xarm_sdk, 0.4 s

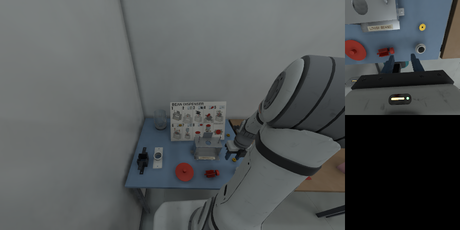R 334 -195 152, 1 1 -100, -6 -100 -1, 46. Base. Camera 9 146 728, 78 -4 -63, -5 -100 0
arm.set_servo_cartesian([334.4, -195.2, 152.5, -179.4, -0.5, -3.3])
arm.set_gripper_position(353)
base.move(0.0, 0.0, 0.0)

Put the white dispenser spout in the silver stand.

arm.set_servo_cartesian([313.1, -270.8, 104.2, -180.1, -0.3, -3.5])
base.move(0.2, 0.0, 0.0)
